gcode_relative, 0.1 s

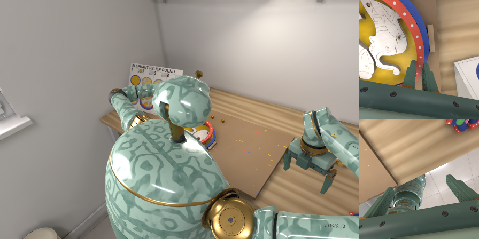R 416 -228 996, 0 0 -100, 0 -100 0, 110. L 405 450 871, 0 0 -100, 15 99 0, 14. Base. Camera -104 -429 1597, 40 71 -58, 81 -57 -13

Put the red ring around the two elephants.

T2 G91 G1 X-0.8 Y0.1 Z-1.9 A-0.2 B0.0 C0.2 S0.0
